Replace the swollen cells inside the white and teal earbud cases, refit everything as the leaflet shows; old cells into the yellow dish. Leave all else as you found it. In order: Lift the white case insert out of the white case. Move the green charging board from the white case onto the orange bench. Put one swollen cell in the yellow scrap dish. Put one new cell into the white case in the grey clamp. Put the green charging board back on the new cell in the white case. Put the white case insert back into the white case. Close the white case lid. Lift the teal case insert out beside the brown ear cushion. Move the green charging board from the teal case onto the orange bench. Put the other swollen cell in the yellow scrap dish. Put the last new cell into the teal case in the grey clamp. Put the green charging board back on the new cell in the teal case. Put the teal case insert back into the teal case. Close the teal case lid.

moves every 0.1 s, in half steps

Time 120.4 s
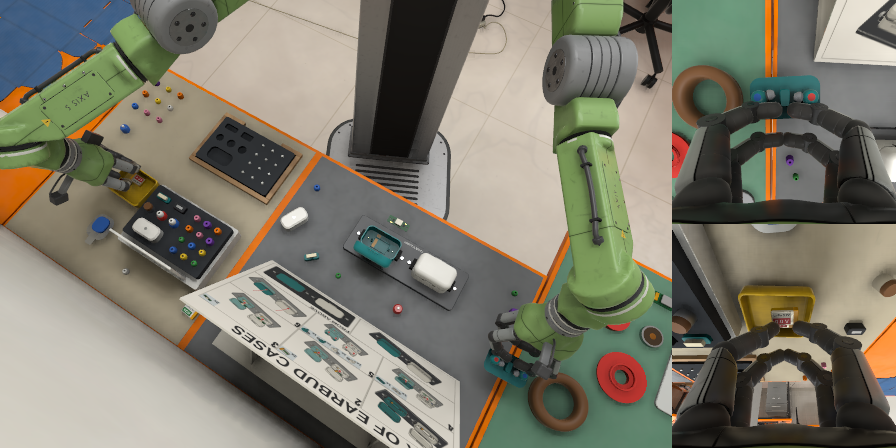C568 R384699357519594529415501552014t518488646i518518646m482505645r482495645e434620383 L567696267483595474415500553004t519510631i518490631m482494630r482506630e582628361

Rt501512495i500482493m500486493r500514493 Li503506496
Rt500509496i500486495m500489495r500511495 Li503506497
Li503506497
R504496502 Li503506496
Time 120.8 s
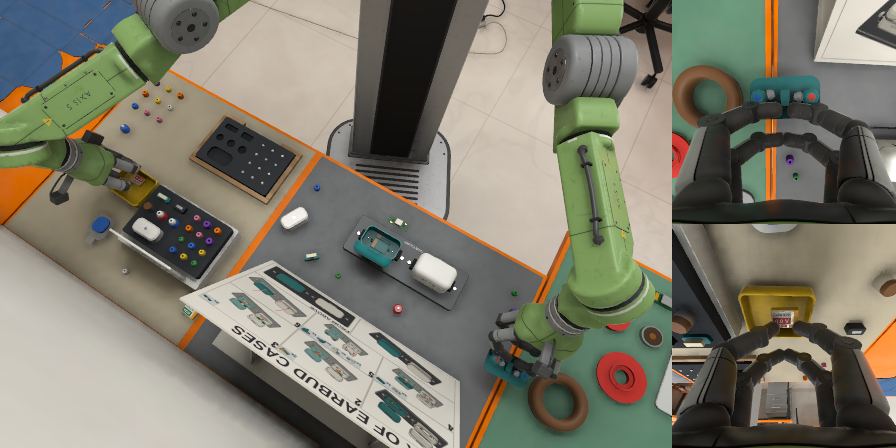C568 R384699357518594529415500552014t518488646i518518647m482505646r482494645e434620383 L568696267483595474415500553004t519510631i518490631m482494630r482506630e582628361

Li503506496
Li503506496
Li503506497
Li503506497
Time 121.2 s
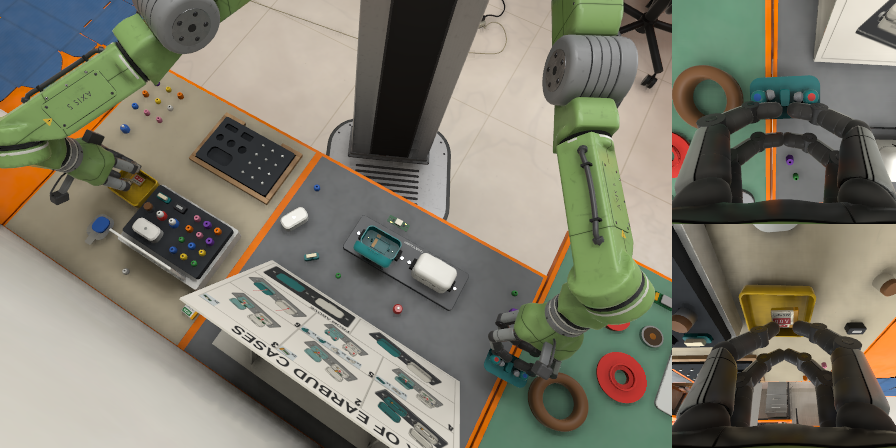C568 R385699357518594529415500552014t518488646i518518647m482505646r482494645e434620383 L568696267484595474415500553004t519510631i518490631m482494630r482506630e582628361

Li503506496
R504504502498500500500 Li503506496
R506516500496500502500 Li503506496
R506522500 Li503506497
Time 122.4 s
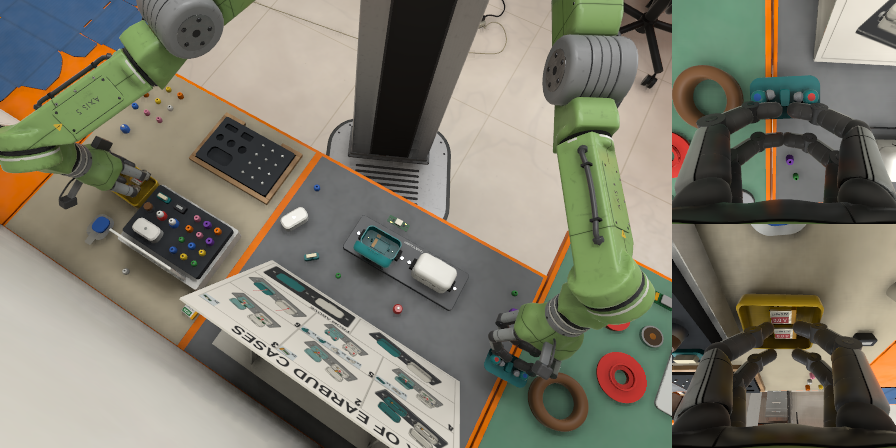C568 R385704356517595527415501552021t518482647i518518646m482517646r482483647e435623383 L568696267483595474415500553004t519510631i518490631m482494630r482506630e582628361

Li503506496
Li503506497
Rt500501500 Li503505497
Li503505497
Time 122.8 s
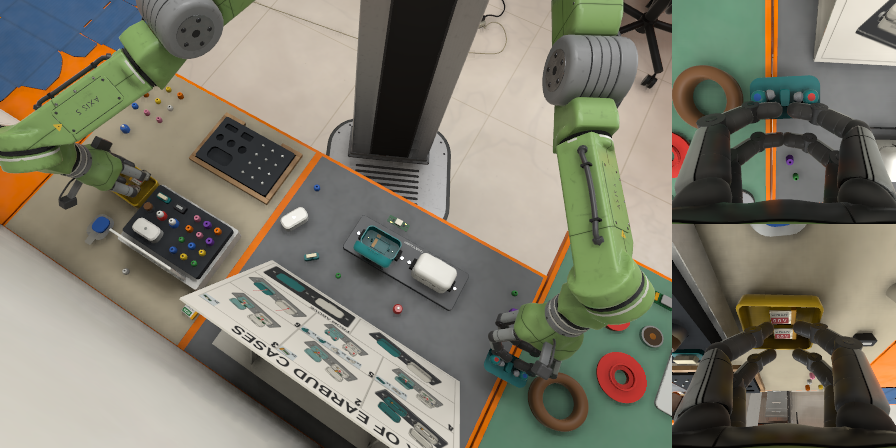C568 R385704356517595527415501552021t518482647i518518646m482518646r482483647e435623383 L567696267484595474415500553004t519510631i518490631m482494630r482506630e582628361

R502488502 Li503506496
R502472502 Li503506496
R502456502t500499500i500501500m500501500r500498500 Li503506496
R504444504 Li503506497
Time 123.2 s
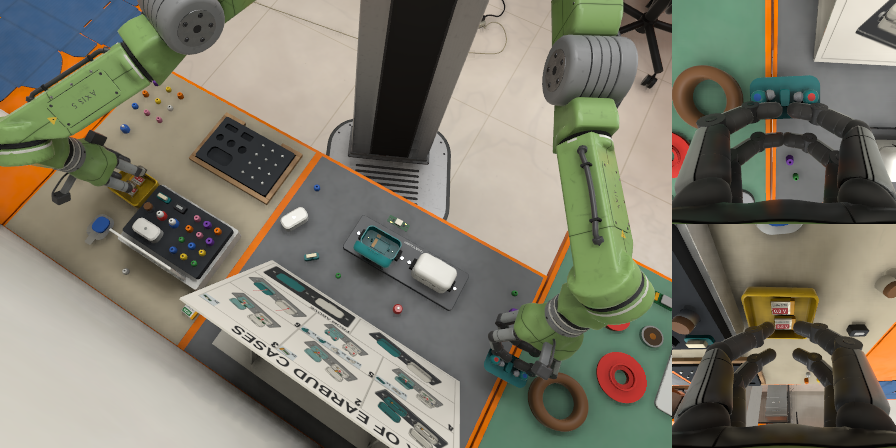C568 R385698356517595527415500552021t518482647i518519646m482518646r482482647e435621384 L567696267484595474415500553004t519510631i518490631m482494630r482506630e582628361

R504428502r500499500 Li503506497
R504410502 Li503506497
R506408494502506502500 Li503506496
R512424484502514502500 Li503506496
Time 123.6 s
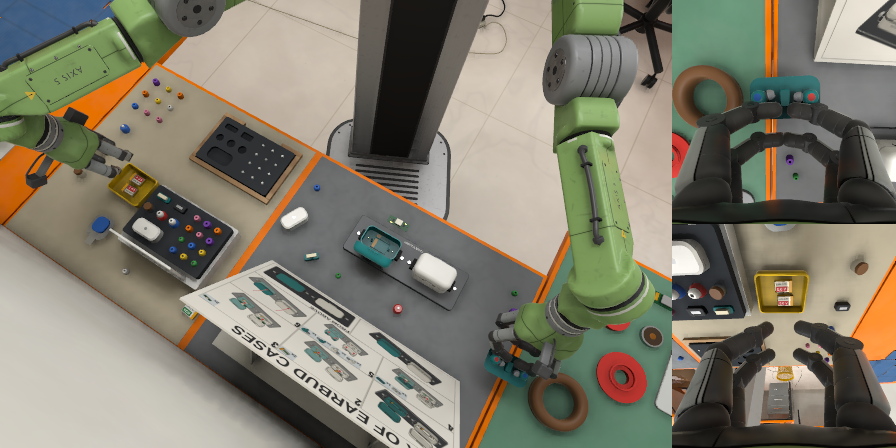C568 R386680355516595527416499555022t518481647i518519647m482519646r482481647e437614385 L568696267484595474415500553004t519510631i518490631m482494630r482506630e582628361

R517446474502530506500 Li503506496
R519466464502554512500 Li503506497
R525484455502572516500 Li503506497
R529492445500580520500 Li503506497
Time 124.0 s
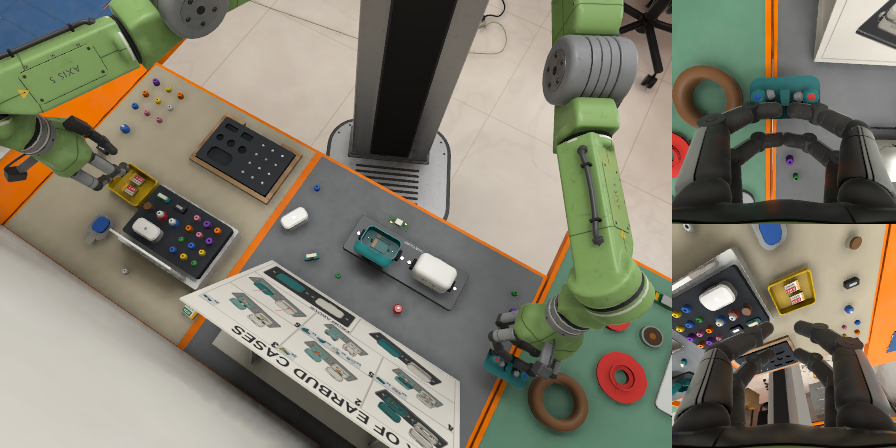C568 R390674346517596521447491584022t518481647i518519647m482519646r482481647e439612383 L567696267484595474415500553004t519510631i518490631m482494630r482506630e582628361

R535496439501584522500 Li503506496
R535496437500586520500 Li503506496
R535498437500586520500 Li503506496
R535498437501586522500 Li503506497
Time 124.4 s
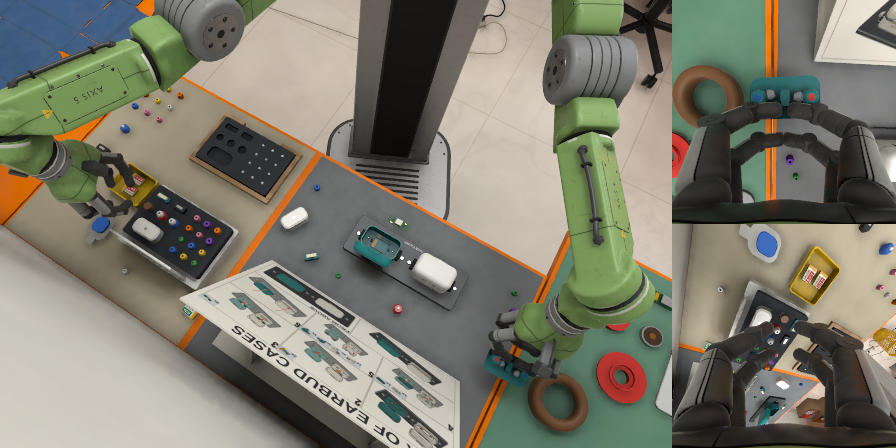C568 R397674332512599512509487599022t518481647i518519647m482519646r482481647e443620379 L568696267484595474415500553004t519510631i518490631m482494630r482506630e582628361

R535498437500586520500 Li503506497
R535498437500586518500 Li503506497
R533498437498586516500 Li503506496
R533498437494588510500 Li503506496
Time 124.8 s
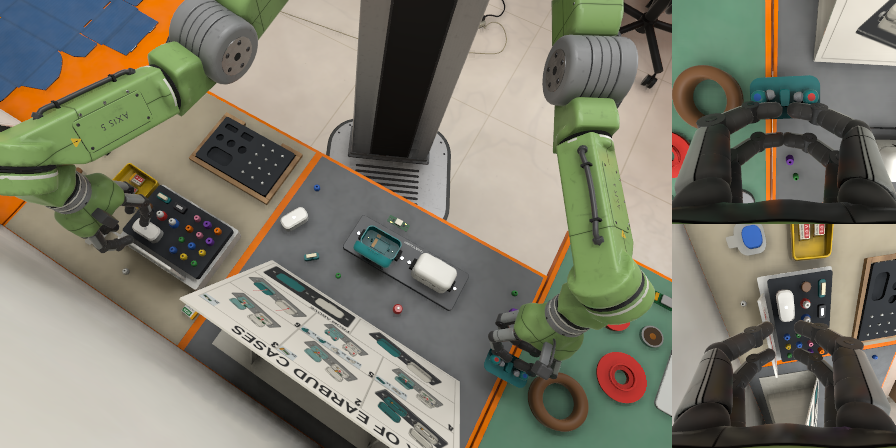C568 R403674317505600507568491573022t518481647i518519647m482519646r482481647e447626373 L568696267484595474415500553004t519510631i518490631m482494630r482506630e582628361

R533498437490588506500 Li503506496
R533498437490588506500 Li503506497
R535496437488588506500 Li503506497
R535496437488588504500 Li503506497
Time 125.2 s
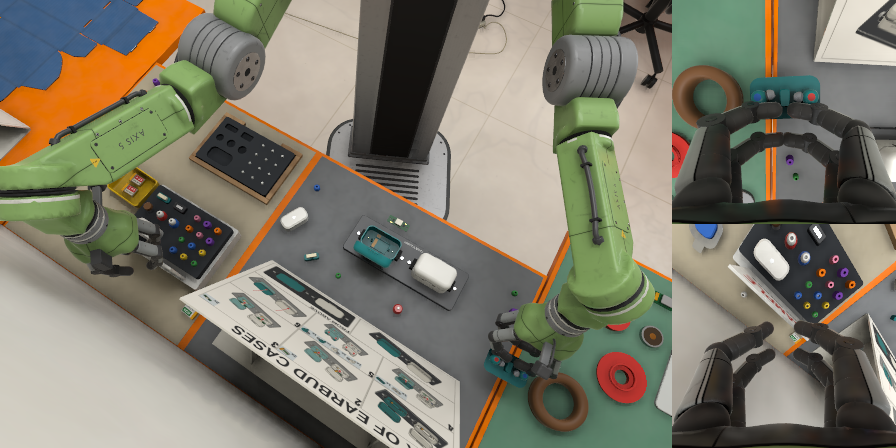C568 R409674305503600499597498525022t518481647i518519647m482519646r482481647e450628368 L568696267484595474415500553004t519510631i518490631m482494630r482506630e582628361

R533498439488588504500 Li503506496
R533500439490588504500 Li503506496
R529506447490582504500 Li503506496
R523514459490574504500 Li503506497
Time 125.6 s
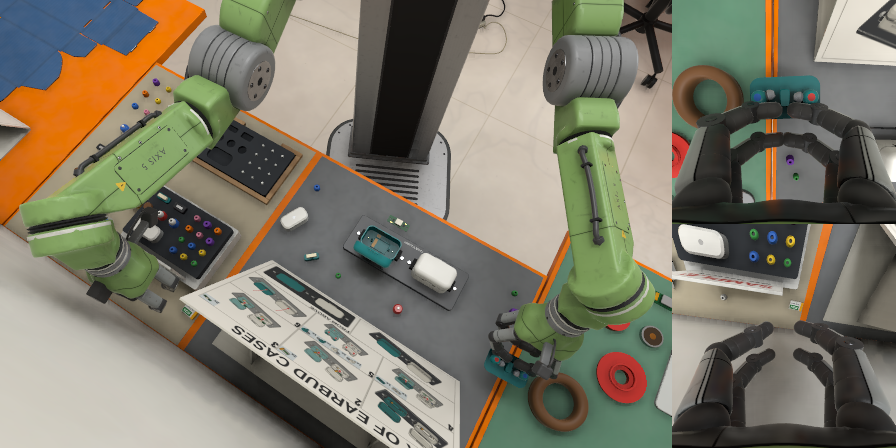C568 R416676290495600491590501457022t518481647i518519647m482519646r482481647e454628363 L568696267484595474415500553004t519510631i518490631m482494630r482506630e582628361

R517528472492554504500 Li503506497
R513546478496526502500 Li503506497
R508562488 Li503506496
R504568498 Li503506496
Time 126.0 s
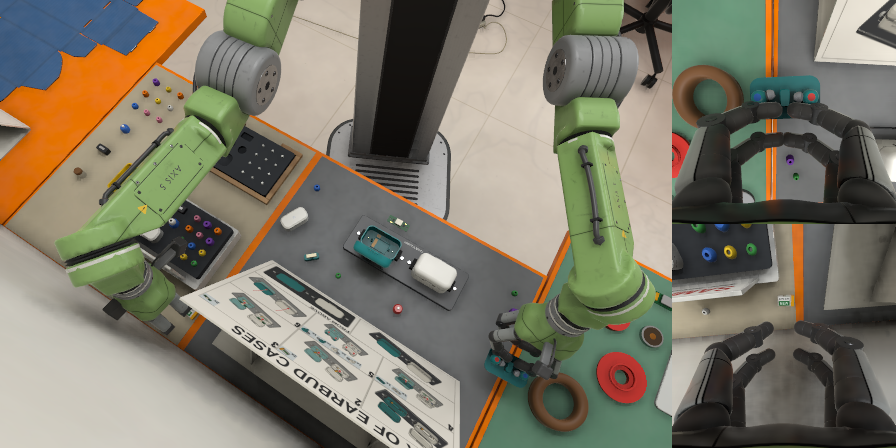C568 R418685285493599491581501441022t518481647i518519647m482519646r482481647e457628361 L568696267483595474415500553004t519510631i518490631m482494630r482506630e582628361

R502564504 Li503506497
R500552504 Li503506497
R500534504 Li503506497
Li503506496
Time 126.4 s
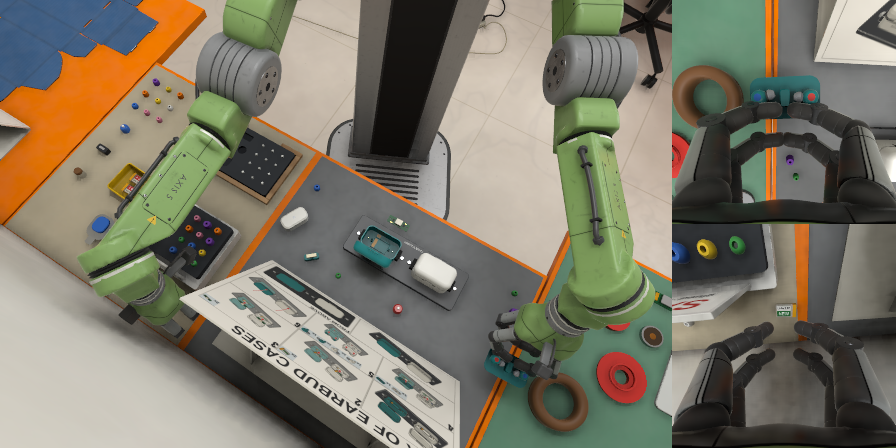C568 R418697285493599491581500441022t518481647i518519647m482519646r482481647e457629361 L568696267483595474415500553004t519510631i518490631m482494630r482506630e582628361

Li503506496
Li503506497
Li503505497
Li503505497
Li503506497
R500498504 Li503506497
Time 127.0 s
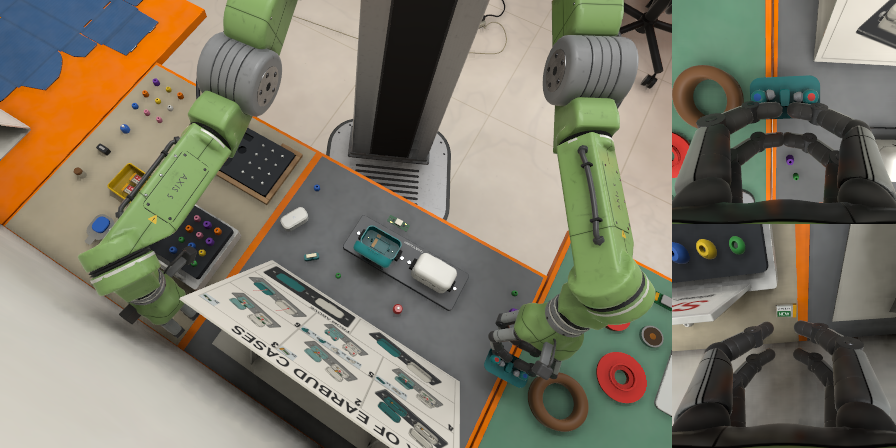C568 R418697285493599490581500441022t518481647i518519647m482519646r482481647e457630361 L568696267483595474415500553004t519510631i518490631m482494630r482506630e582628361

Li503506497
Li503506496
Li503506496
Li503506497
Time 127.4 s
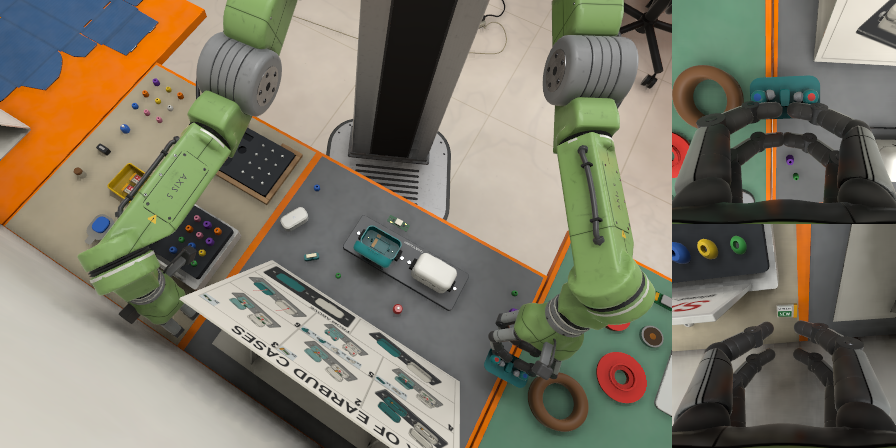C568 R418697285493599490581500441022t518481647i518519647m482519646r482481647e457630361 L568696267483595474415500553004t519510631i518490631m482494630r482506630e582628361

R502500502 Li503506497
R502514498496500504500 Li503506497
R502528496492502506500 Li503506496
R502538496490502506500 Li503506496
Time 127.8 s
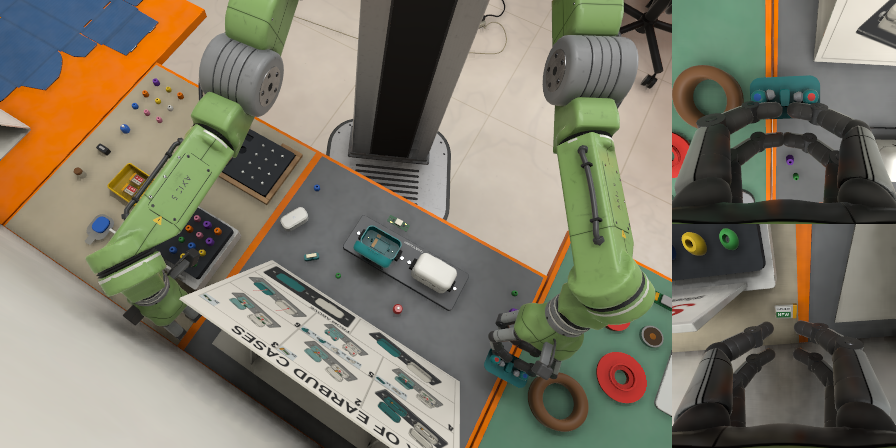C568 R418700284490599488581501441022t518481647i518519647m482519646r482481647e458631362 L568696267483595474415500553004t519510631i518490631m482494630r482506630e582628361

R502536494490502506500 Li503506497
R502528498 Li503506497
R502520500e500488496 Li503506497
R500510502e498486494 Li503506497e500506496
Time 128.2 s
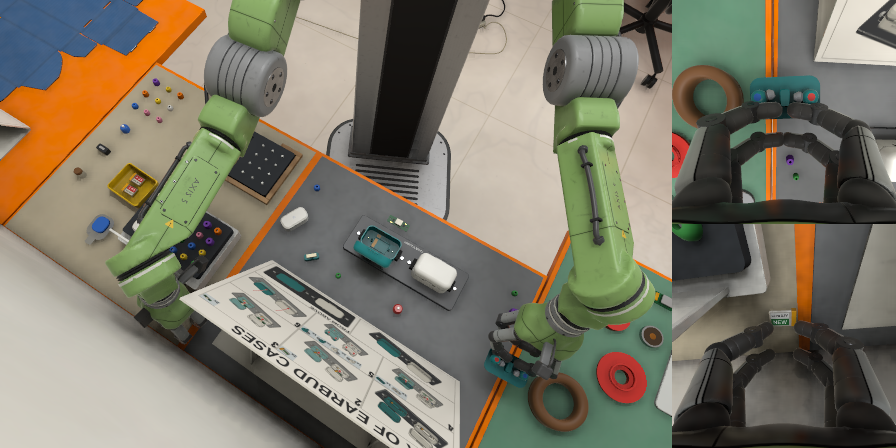C568 R418707283487598484580500440022t518481647i518519647m482519646r482481647e458632362 L568696267483595474415500553004t519510631i518490631m482494630r482506630e582628361

Li503506496
Li503506496
Rm500498500r500503500 Li503506497
Rm500496500r500506500 Li503505497
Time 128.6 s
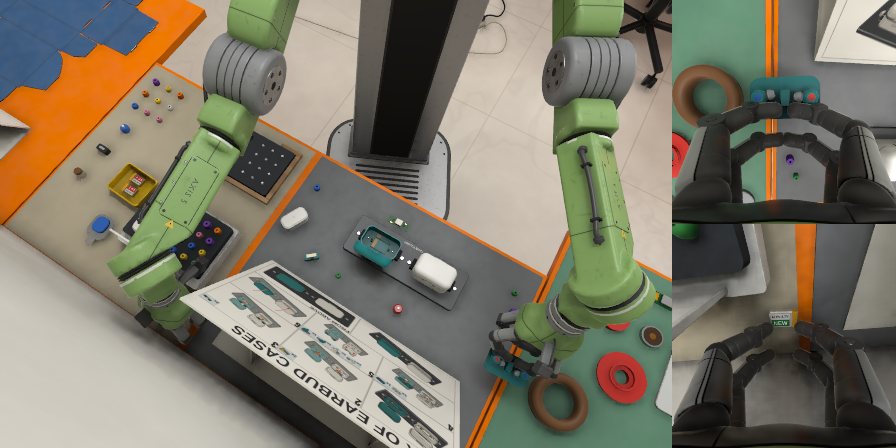C568 R418707283487598484580500440022t518481647i518519646m482518646r482481647e458631362 L568696267483595474415500553004t519510631i518490631m482494630r482506630e582629361

Rm500496500 Li503505497
Rm500496500r500506500 Li503506497
Rm500496500r500506500 Li503506497
Rm500496500r500506500 Li503506497
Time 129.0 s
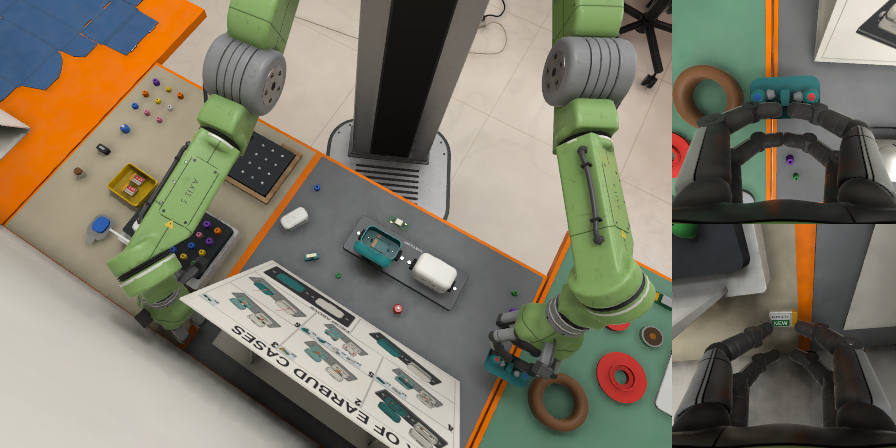C568 R418707283487598484580500440022t518481647i518519646m482514646r482488647e458631362 L568696267483595474415500553004t519510631i518490631m482494630r482506630e582629361

Rm500496500r500506500 Li503506496
Rm500496500r500506500 Li503506496
Rm500496500 Li503506497
Rm500495500 Li503505497
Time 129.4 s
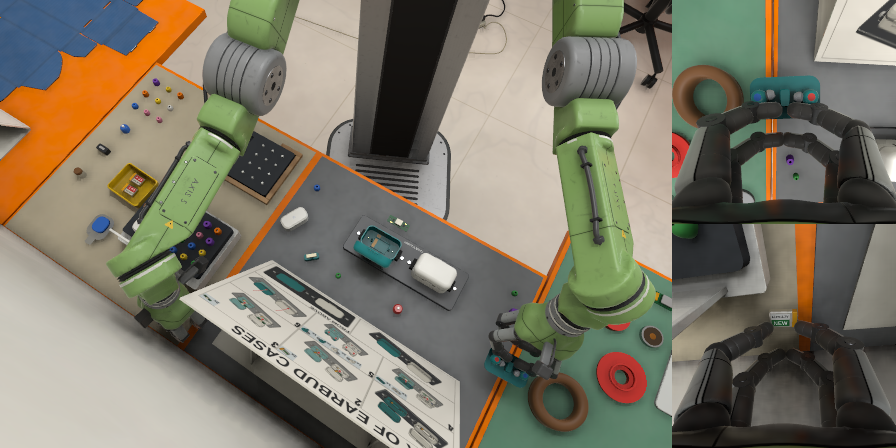C568 R418707283487598484580500440022t518481647i518519646m482509647r482495647e458631362 L568696267483595474415500553004t519510631i518490631m482494630r482506630e582629361

Rm500495500 Li503505497
Rt500505498i500493498m500493497r500509496 Li503506497
R502500504t500506498i500491498m500492496r500511495 Li503506497
R502498504t500507498r500511495 Li503506497
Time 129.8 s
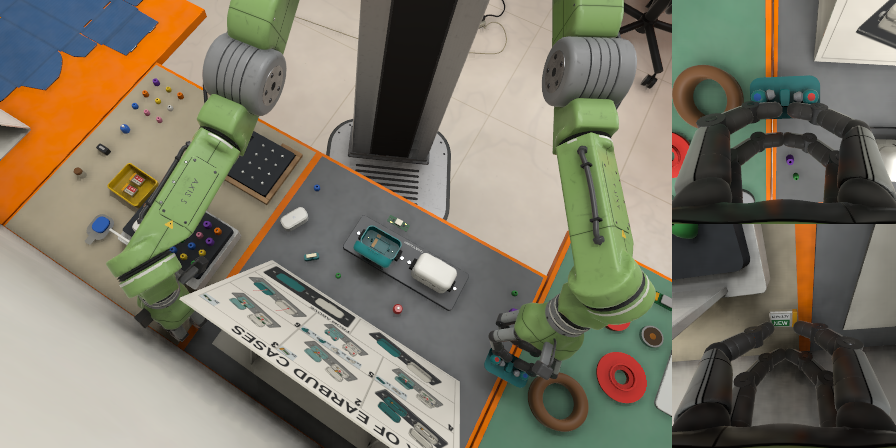C568 R418707283487598484580500440020t518482646i518518646m482507647r482496647e458631362 L568696267483595474415500553004t519510631i518490631m482494630r482506630e582629361

Li503506496
R502496504i500493498m500492496 Li503506496
Rt500504499i500493498m500490496r500512495 Li503506497
R502496504t500505498i500492497m500489495r500513494 Li503506497
